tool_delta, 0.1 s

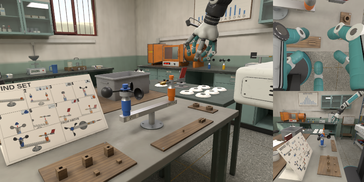R 286 31 856, -17 88 44, 97 22 -5, 60, tips 0 -38 146, 36 -12 146, 22 30 147, -23 31 146, -36 -11 146. Base. Camera 380, -1 22 97, 100 3 0

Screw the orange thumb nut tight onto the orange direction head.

R499501500500500500501t500500500i500500500m500500500r500500500l500500500 B500500500
